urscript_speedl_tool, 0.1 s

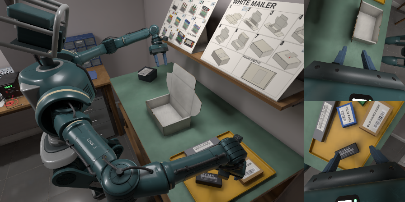R 214 607 335, 13 96 26, 90 0 -43, 89. L 28 464 983, 16 84 -51, -90 -9 -43, 45. Base. Camera 703, -5 61 79, 100 8 0

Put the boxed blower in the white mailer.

speedl(in_tool([0.003, 0.000, -0.003, 0.00, 0.00, 0.00]), a=5) # right
rq_move(49) # right
speedl(in_tool([0.003, 0.000, 0.005, 0.00, 0.00, 0.00]), a=5) # left
rq_move(150) # left
set_base([-0.029, -0.082, 0.45])
